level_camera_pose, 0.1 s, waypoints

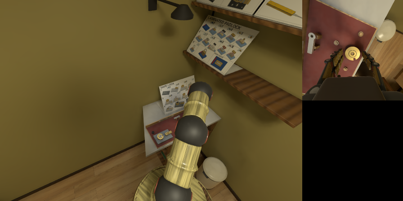R 319 1044 686, 0 100 0, 78 0 -62, 69. Base. Camera 1085, 0 71 70, 100 0 0
R580761421500600500578500438069 B500500500

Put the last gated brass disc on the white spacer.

R580762421500600500578500438069 B500500501
